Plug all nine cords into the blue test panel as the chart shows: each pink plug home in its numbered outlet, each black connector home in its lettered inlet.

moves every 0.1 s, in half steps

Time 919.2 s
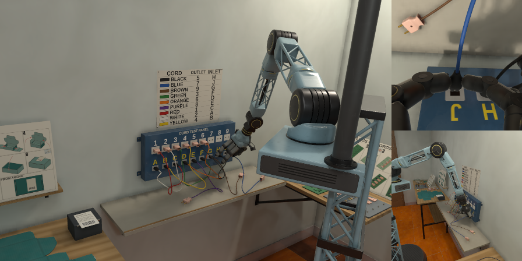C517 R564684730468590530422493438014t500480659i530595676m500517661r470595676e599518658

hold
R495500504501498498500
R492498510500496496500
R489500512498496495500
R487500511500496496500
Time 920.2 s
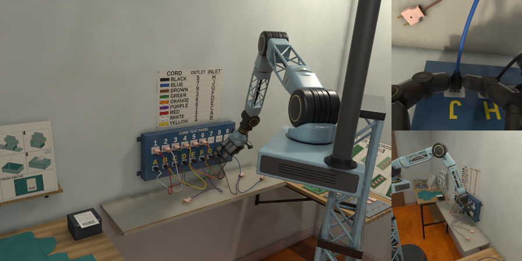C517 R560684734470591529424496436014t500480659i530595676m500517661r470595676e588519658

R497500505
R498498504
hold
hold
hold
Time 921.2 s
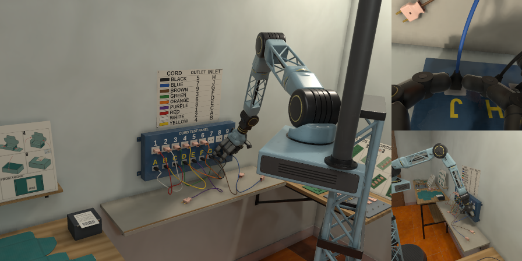C517 R559684736470591529424496435014t500480659i530595676m500517661r470595676e586521658

hold
R496500507
R497500505
R498500504
hold
hold
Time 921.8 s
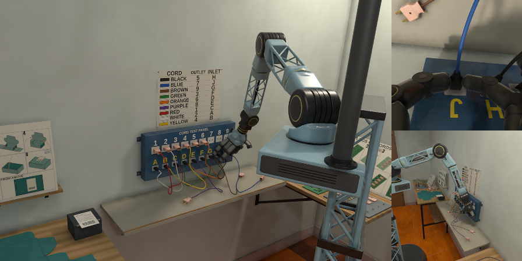C517 R559684736470591529424496435014t500480659i530595676m500517661r470595676e586520658

R496500503499502502500t500513492m500479488r500499501
Rt500511494m500482490
R497500501498502504500t500510494m500484491
R498500499499502506500t500508495m500486492r500499500
R498500499m500487493
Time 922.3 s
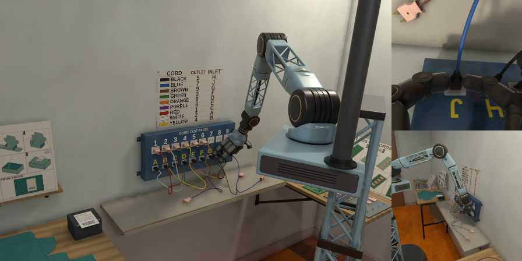C517 R559684736467590529424493436014t500480659i530595676m500517661r470595676e587521659

R497498496498502504500t500507496m500488494
R497498496497502505500
R497500496497502505500m500489494
R498500499
R496500503t500506497
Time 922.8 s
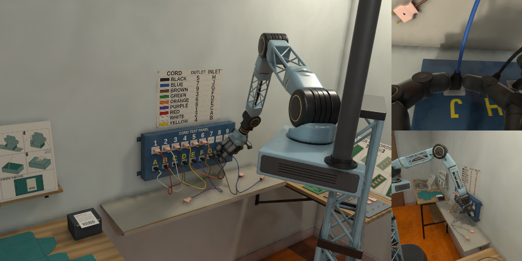C517 R559684735465590528424490436014t500480659i530595676m500517662r470594676e589521659

R495498504m500490495
R494498506
hold
R492500507
hold
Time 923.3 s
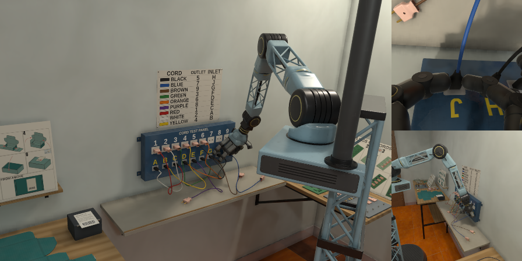C517 R559684736465590527424490436014t500480659i530595676m500517662r470594676e588521659

hold
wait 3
Rt500503499m500495498
Rt500501500m500499500
Rt500499500m500501500
hold
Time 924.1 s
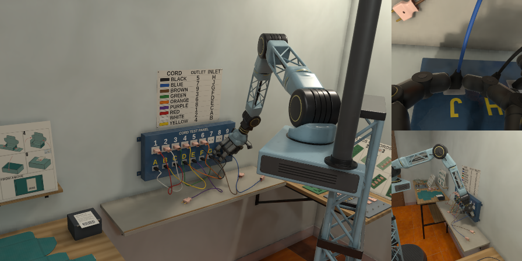C517 R559684736465590527424490435015t500480659i530595676m500518662r470594676e588522659

Rt500498500m500502500
Rt500498500i500502499m500502500r500502499
Rt500496500m500505500r500503499
Rt500497500
Rt500498500m500502500r500503499
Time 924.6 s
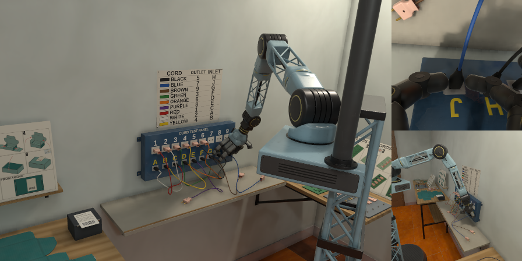C517 R559684736465590527425490435023t500476659i530596675m500523662r470595676e588522659

Rr500503498
hold
Rr500504498
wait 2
R496500498501506503500
R499502493500508504500r500503499
R504506489499508506500
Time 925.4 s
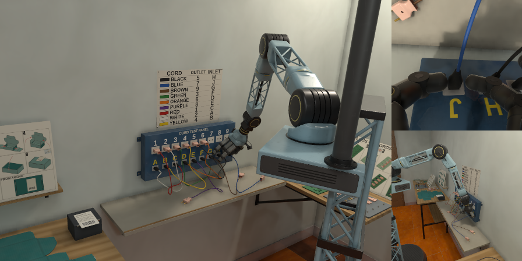C517 R559685735464589528424489436023t500475659i530596675m500522662r470598675e591522659

R506506485501506507500e550502505
R508506486i500502499r500501499e548502504
R507502492501502503500t500501499i500515492m500500499r500512493e524500502
Ri500520489m500499499r500517490e504500500
Ri500517490r500516490
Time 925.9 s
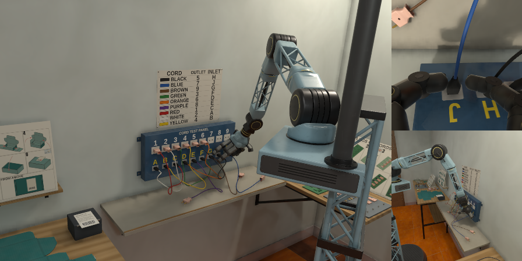C517 R560686733461587530422487438023t500476658i530607670m500522661r470608669e598522660

Rt500504500i500517487m500495499r500516488
R503498499t500505500m500494499
Rm500494499
R499498497t500504500m500495500
Rt500503500i500507495m500495500
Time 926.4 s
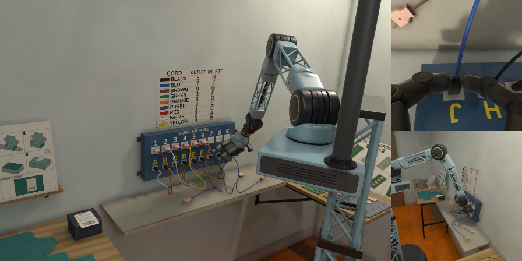C517 R560686733462587530422487439012t500480658i530618662m500515660r470624658e599522660

Rt500498500m500495500
Rt500500499m500499499
Rt500506497i500501499m500491495r500497503
Rt500512494i500499501m500484490r500493506
Rt500516491i500495504m500478486
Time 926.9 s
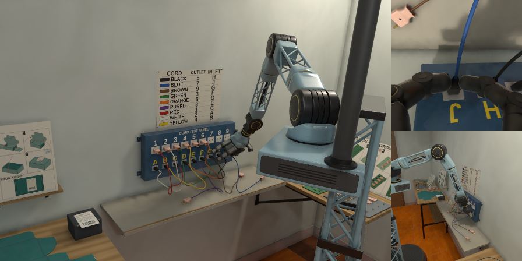C517 R560686733462587530422487439009t500481658i530619662m500513660r470622659e599522660

Ri500492506r500492506
Ri500492506r500492506
Ri500493505m500478486r500492506
Ri500494504r500492505
Rr500492505
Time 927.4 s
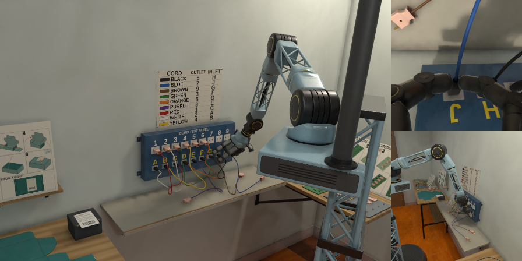C517 R561686733462587530422487439006t500483657i530609670m500512660r470610668e599522660

R495496504i500497502r500492505
R494496506i500497502r500492505
R491496509
R489498512
R485498515
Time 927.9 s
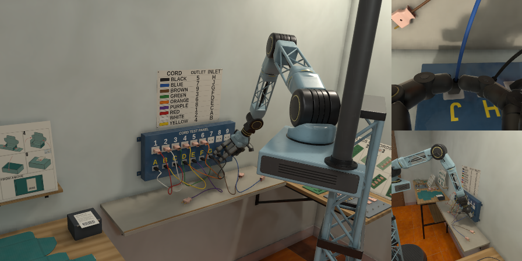C517 R561685733462588529422487438006t500483657i530605672m500512660r470600675e598522660

R484498516
R485500515
R486496517
R485496519
hold
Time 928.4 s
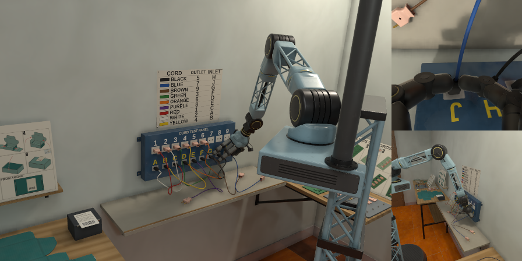C517 R560686734462588529422486439006t500483657i530605672m500512660r470600675e596522660

R483496518
R486496517
R488496514
R489496512
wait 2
R491496509t500507497m500488494
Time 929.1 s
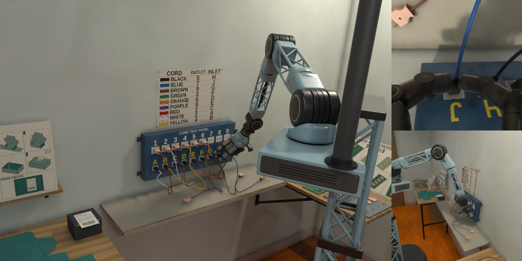C517 R560685734462588529422486439006t500483657i530605672m500512660r470600675e597522660

R492496507t500501500m500499500
Rt500499500m500501500
hold
Rt500499499m500501499
R496496500t500499499m500501499
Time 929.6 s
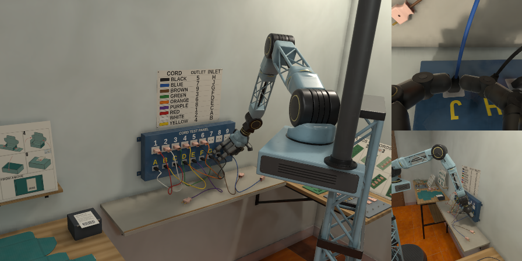C517 R559685734461587530422486438009t500481657i530605672m500513660r470600675e596522660

R501480494t500495500i500501499m500506500r500502499
R507462488t500491500i500510493m500510500r500513492e509464487
R514462483503504499500i500511492r500514491
R518470480504508500500t500496500i500513491r500514491
R520478477504510500500t500500501i500512490r500512491
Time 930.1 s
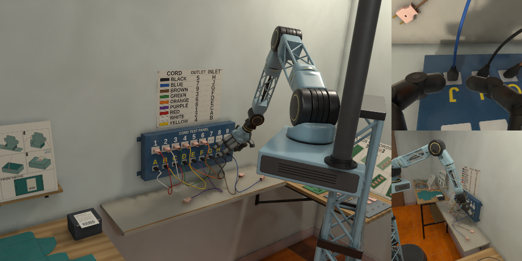C517 R562677731463587533420488441027t500473657i530617664m500523660r470615665e603514657

R520478477504510500500i500509492r500511491
R519482474505510498500i500505495r500506495e466468483
R519484474507512499500t500501500r500505496e430468482
R520488477508516498500i500508493r500505496e426474482
R526486478508518498500e431478480
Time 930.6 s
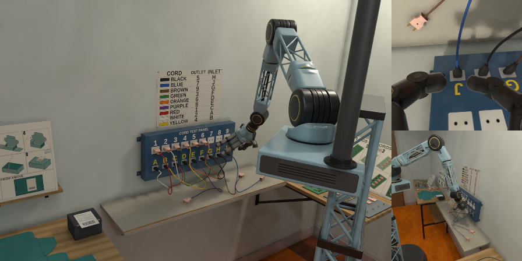C517 R568672724468585543413492451026t500474658i530621660m500523660r470623659e595506653

R534488475505522498500i500505496e433482481
R540490477504530497500e433484481
R545496481502534496500r500501499e442490484
R546500487499534497500
R547504489496534498500
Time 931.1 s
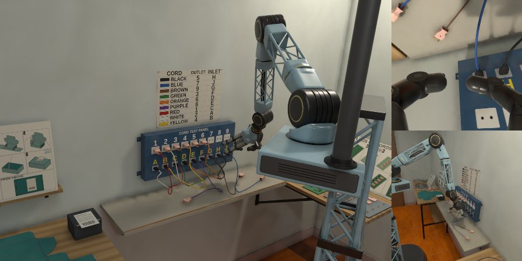C517 R580671720482584551403494477026t500474658i530624657m500523660r470625657e581502648

R544504490496536498500
R542504491496536498500
R540504490495534497500
R539506492495530497500
R531504494496526498500
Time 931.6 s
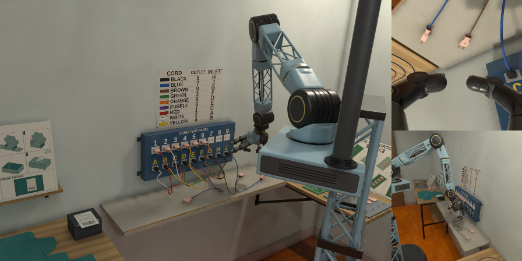C517 R592672717499586551400494508026t500474658i530624657m500523660r470625657e574503647

R518502496498516499500
R506500497
hold
hold
hold
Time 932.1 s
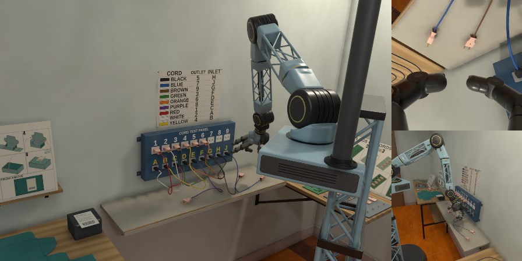C517 R593672717501586550401495512026t500474658i530624657m500523660r470625657e573503646

Rt500495506m500505506
Rt500479516m500523516
Rt500455521m500548520
Rt500446515m500553513
Rt500455505m500545503
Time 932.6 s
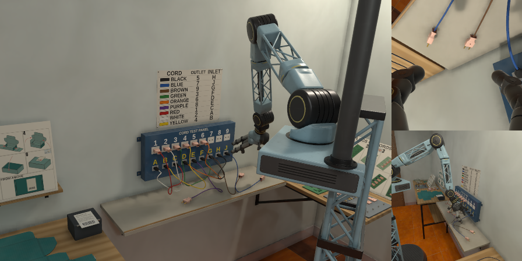C517 R593672717502586550401495512121t500429680i530624657m500573681r470625657e572503646

Rt500471497m500525497
Rt500485496
hold
R500500500t500497499m500500499
R504506502500504500500t500503499m500496500
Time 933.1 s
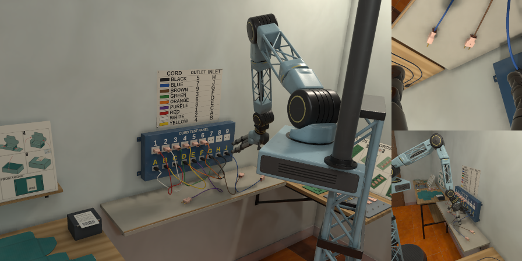C517 R593672717502586550401495512152t500409676i530624657m500590678r470625657e572503646

R508516507502508501500t500507500m500492500
R509520509502508501500t500510499m500490500
R509520509502508501500t500510500m500489500
R510518508502508501500t500509500m500490500
R511520506502510501500t500508500m500489500
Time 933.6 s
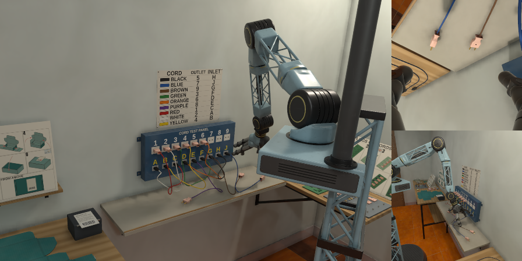C517 R596677719505586551402493520129t500422676i530624657m500574678r470625657e571509649

R510520508502510501500t500506500m500489500
R507520508502508501500t500506500m500489500
R507518508502508501500t500506500m500489500
R508518507502508501500t500507499m500488500
R508520507502508501500t500508499m500488500
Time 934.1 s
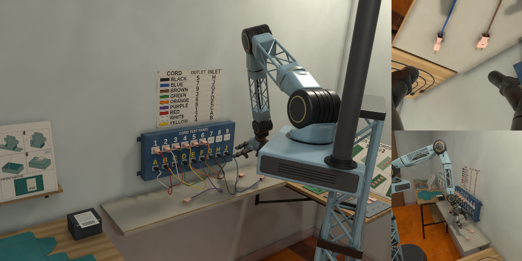C517 R598683721508585552404492528103t500431676i530624657m500557678r470625657e569514651

R510520508502508501500t500509499m500488500
R510520508502510501500t500509500m500489500
R510520508500510500500t500509500m500488500
R510520508500508500500t500509500m500488500
R510520508502508501500t500510500m500488500
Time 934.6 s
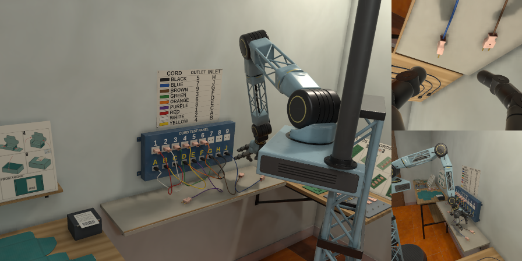C517 R601688723512585551407491536074t500443676i530625657m500540678r470625657e567521654

R511520506502510501500t500510500m500488500
R510520508503510499500t500510500m500488500
R509518509503508499500t500511500m500495500
R510520508502508501500t500511500m500495500
R510520508502508501500t500512500
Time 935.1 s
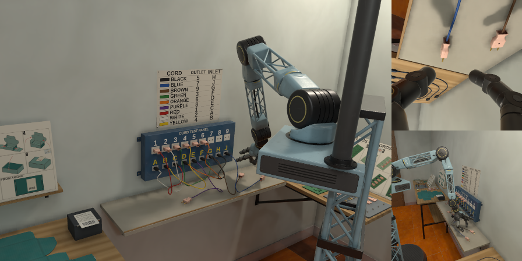C517 R604694726515584552411490544047t500457676i530625657m500528678r470625657e565527656

R508520507502508501500t500512500
R508520507502510501500t500512500
R510520508502510501500t500504499i500499501m500493498r500499501
R510520508502508501500t500501500i500499500m500500499r500500499
R509518509502508501500t500502500i500500499m500501500r500500499
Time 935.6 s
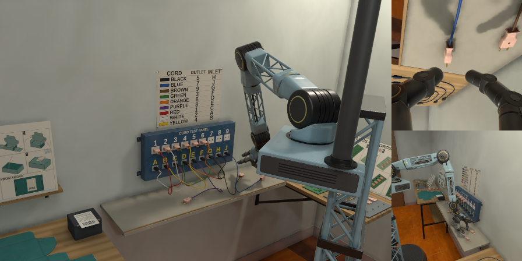C517 R606700728519584551415488551033t500467676i530623658m500524677r470624658e564534657

R510518508502508501500t500504499i500500499m500498499r500499500
R508520507500508500500t500511497i500496504m500485495r500497503
R510520508500508500500t500501500i500501500m500501501r500501500
R507520508502510501500t500500501
R508520507502510501500m500510503
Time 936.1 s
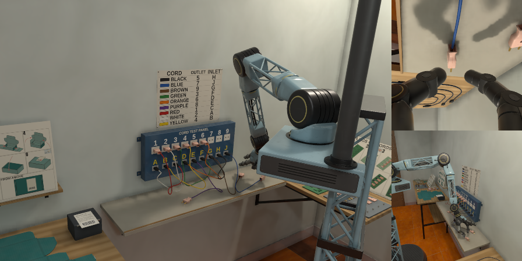C517 R609705730522583550419487558029t500472675i530624657m500524678r470625657e562541658

R508518507502508501500t500499501
R506512506
hold
R503500499
hold
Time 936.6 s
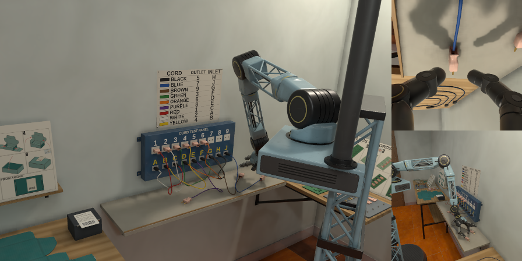C517 R610707731523583550421486560032t500471676i530625657m500527678r470625657e562544659

R500500500500502500500
R500512500
R502528501499504497500
R504534500
R500532500498502499500
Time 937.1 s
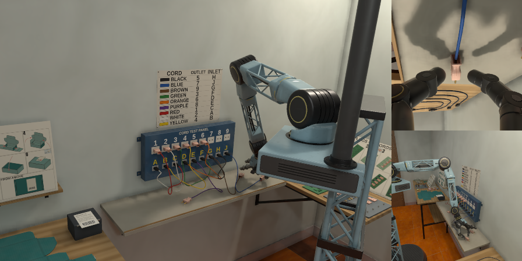C517 R610713731526583549422488562032t500471676i530625657m500527678r470625657e560550659

R500526500
R500524500
R498514499
R498506499
Rt500502500m500498500
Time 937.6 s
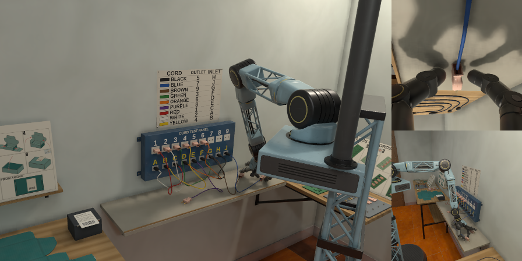C517 R610717731526583549422488562032t500472676i530625657m500527678r470625657e559554659

Rt500505500m500495500
R500504500
Rm500495500
Rt500504500m500495500
Rt500504500m500495500
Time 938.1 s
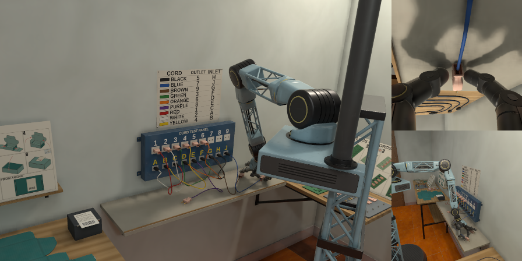C517 R611717731526583549422488562021t500476675i530625657m500521678r470625657e559554659

Rt500504500m500495500
Rt500504500m500495500
Rt500504500m500495500
Rt500504500m500495500
Rt500504501m500499500
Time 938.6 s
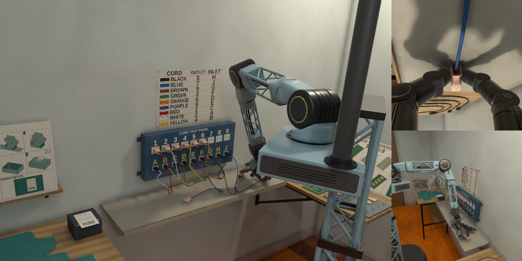C517 R610717731526583549422488562010t500481676i530625657m500515679r470625657e559554659

Rt500505498i500499501m500490496r500498502
Rt500513494i500495504m500477489r500495504
Rt500520490i500492507m500466481r500493506
Rt500520490i500492507r500493506
Rt500517493i500492506m500473486r500492506
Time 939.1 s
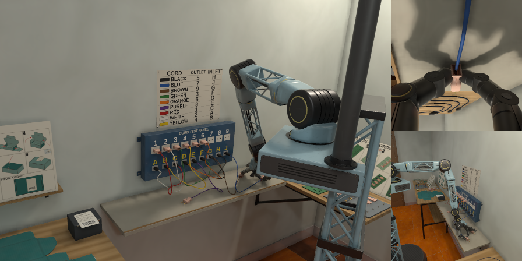C517 R610717731526583549422488562006t500483675i530617664m500513677r470618663e559555659

Rt500511496i500492506m500481492r500492506
Rt500508497i500492506m500485494r500492506
Rt500510496i500492505m500482492r500492505
Rt500513495m500478490r500492505
Rt500515493i500495503m500475487r500496503
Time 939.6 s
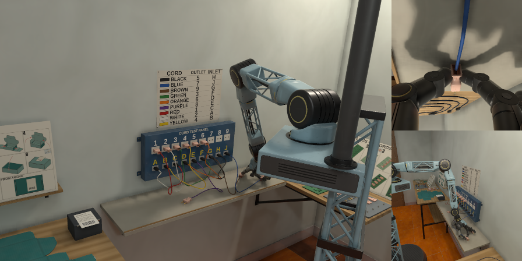C517 R610717731525583549422487562007t500483675i530612667m500513678r470606671e560554660

Rt500518492i500492505m500472485r500495503
R501496498499502497500t500520491i500492505m500469483r500496502
R497480494m500468482r500499500
R494464490499500497500i500492505r500499500e489466491
R492456489t500519491i500493504m500469483r500497501
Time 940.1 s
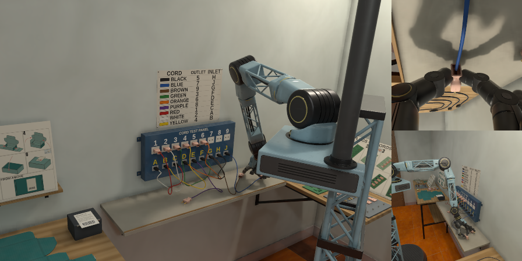C517 R609712730526583549423487562006t500483675i530604672m500512677r470602673e559550659

R494458490t500514494i500493503m500477489r500495503
R493462492t500508497i500494503m500485494r500494503
R495470493i500496502
R497484496i500496502r500499500
Ri500497501r500499500
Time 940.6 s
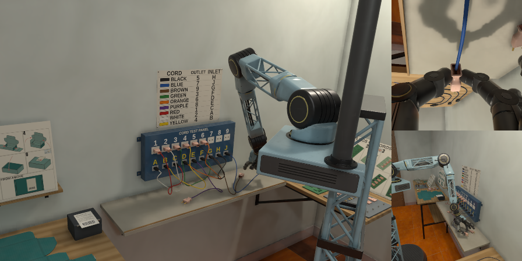C517 R608704728526583549423488562007t500483675i530596676m500513678r470596676e557542657

Rr500499500
hold
R499490497504500502500
R495470493512496511500
R491450488522494519500
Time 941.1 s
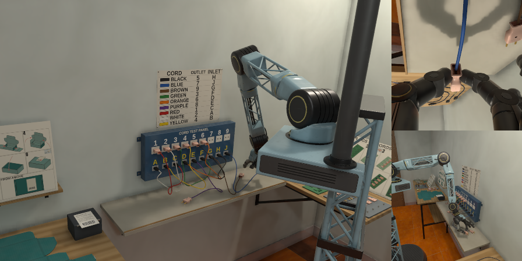C517 R607700727521581554423480560007t500483675i530595676m500513678r470595676e560538657

R492438486526494523500t500511496m500482492
R485436485528492524500t500514495m500478490
R485436485527490526500t500516493m500475488
R486438483524488527500t500518492m500472486
R485440482521484528500t500520491m500469483
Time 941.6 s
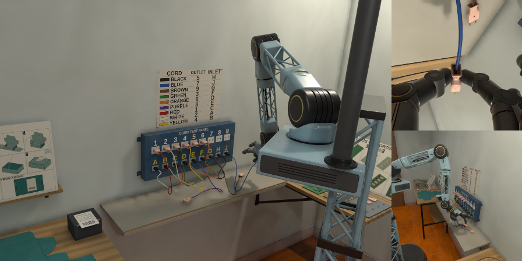C517 R603683723499569572426451546006t500483675i530595676m500513678r470595676e580523658

R480446482519480529500t500521490m500468482
R478452481514478528500e600476501
R479458479510474528500t500520490e601480499
R478462481505470528500e591486498
R477470480502468526500e582492497
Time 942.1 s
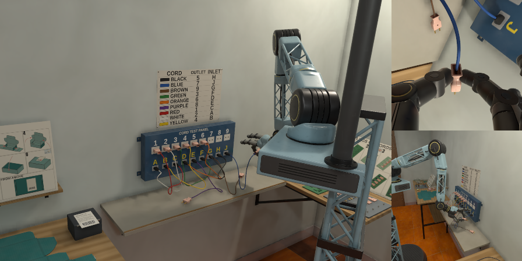C517 R596672718468558575433430525006t500484675i530595676m500513678r470595676e603516658

R476474482500466525500
R476474482498466524500
R478474481499468522500
R477476483501468523500
R477478483500466525500
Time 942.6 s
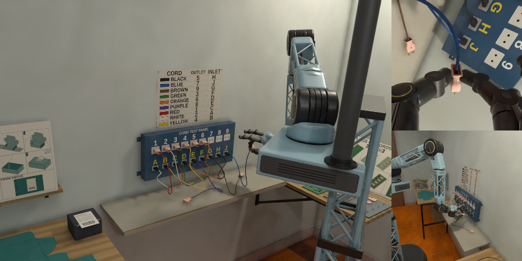C517 R588665713437548561444417508006t500484675i530595676m500513678r470595676e619516657

R477476483498466524500
R476476482499468522500
R473478483499468522500
R469482485498468524500
R468484487496468523500
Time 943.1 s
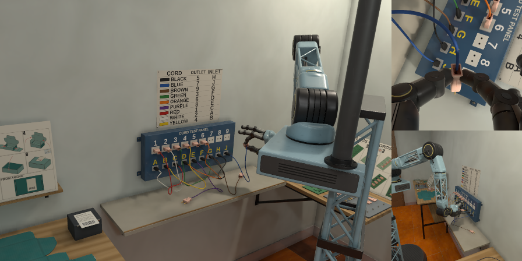C517 R580659708414534539462408496006t500484675i530595676m500513678r470595676e626521658

R464488487494468524500
R460490489494468524500
R457496490494470524500
R454498493492470523500
R449502493492472523500
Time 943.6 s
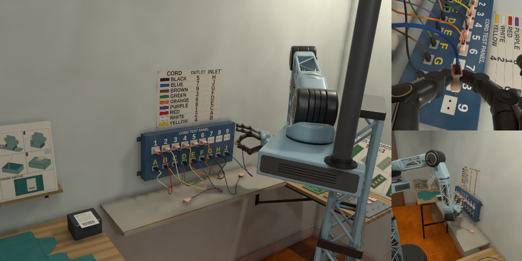C517 R569656705402516511484401494006t500484675i530595676m500513678r470595676e625534662

R444504494489472524500
R444506494489472524500t500519491m500469483r500499500
R442508498490472522500
R438510500488472521500t500520491m500467482
R439510507489476519500t500516493i500499500m500473486r500499500
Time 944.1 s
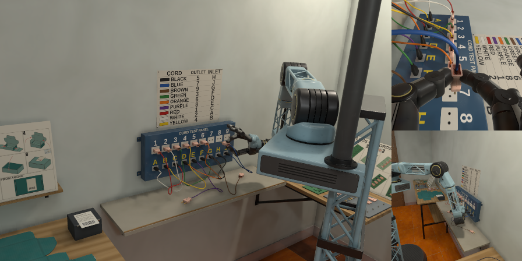C517 R553658704401495484504400503006t500484675i530595676m500513678r470594676e618553667

R445510525492484514500m500474487
R457510536496492507500t500512495i500498501m500479490r500499501
R466508536t500509497m500484493e492538502
R477504529501502503500t500511495i500501500m500480491r500501500e499524502
R491502516t500514494m500477489
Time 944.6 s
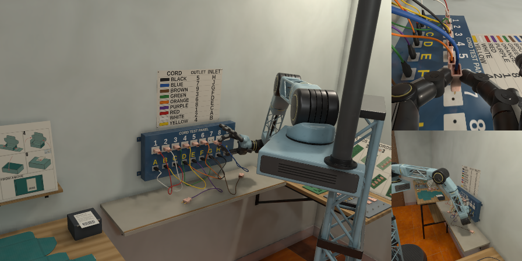C517 R543660712403489478510401506007t500483675i530593677m500513678r470593677e613567668

Ri500501500
Rt500509497i500499500m500485494r500499500
Ri500499500r500499500
Rr500501500
R497500501498502499500t500509496i500501499r500501500
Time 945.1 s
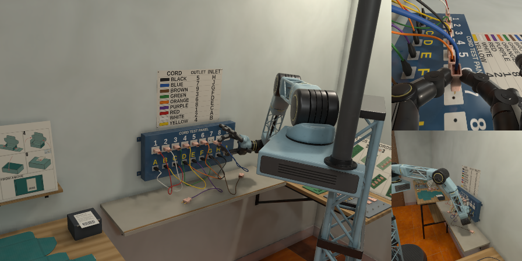C517 R543660712403489479510401506007t500482675i530593677m500513678r470594677e613567668

R493500505498506499500
R489500508501508498500
R486500508501508498500
R488500509498506499500
R491500509
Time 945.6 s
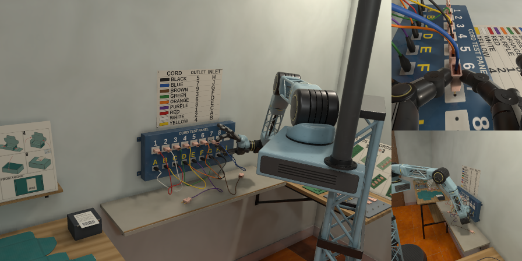C517 R540661714402490485509401507007t500483675i530594676m500513678r470594677e613566668

R493498508
R494498506
R494500506
R493500508
R493500508
